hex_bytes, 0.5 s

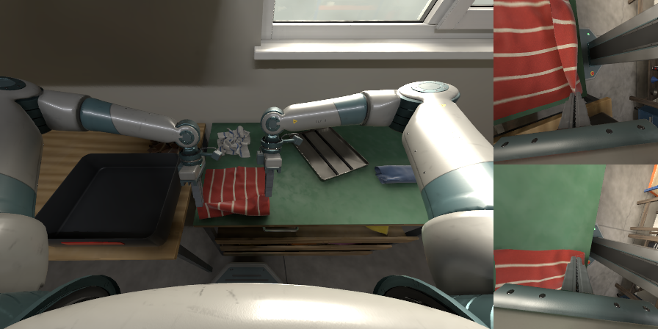R 79 538 287, 1 91 -42, 0 -42 -91, 2. L -171 559 257, 1 91 -42, 1 -42 -91, 2. Base. Head 0 52. Camera 615, 0 79 61, 100 0 0

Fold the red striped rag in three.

7F865C9A7A147F67FBFE87F070E919A177FD80AFFF800800800800800
